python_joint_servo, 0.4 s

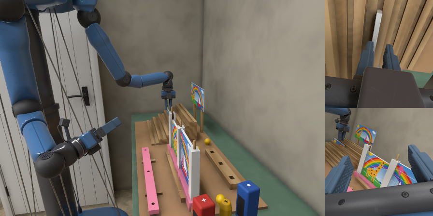R joints 33 -10 89 99 -106 52, 383 -158 309, 32 93 19, 79 -37 49, 94. L joints 52 19 74 1 -94 -115, 376 585 152, 0 -2 -100, -89 -45 0, 20. Torso joints 842. Base. Camera 785 -752 581, -31 91 -29, 95 31 -3
right.servo_j([0.574, -0.179, 1.561, 1.723, -1.845, 0.903])
right.gripper.move(0.094)
left.servo_j([0.901, 0.337, 1.288, 0.012, -1.634, -2.005])
left.gripper.move(0.020)
torso.move(0.842)
base.move(0.000, 0.000, 0.000)

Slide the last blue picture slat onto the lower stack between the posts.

right.servo_j([0.573, -0.180, 1.562, 1.723, -1.843, 0.903])
left.servo_j([0.912, 0.356, 1.256, 0.005, -1.612, -2.018])
